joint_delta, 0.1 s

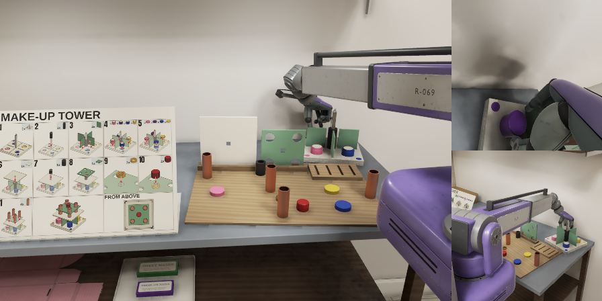R joints -10 80 293 -39 -74 67, 851 26 62, -15 -12 -98, 61 -79 0, 24, tips 15 17 122, 15 78 123, 7 34 81, -8 30 72, -18 31 64. Torso joints 695. Base. Camera -376 524 538, 91 -13 -39, -14 -99 -1

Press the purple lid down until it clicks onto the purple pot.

R499504499501496498489t500510500i500490500m499502505r499501505l500502506
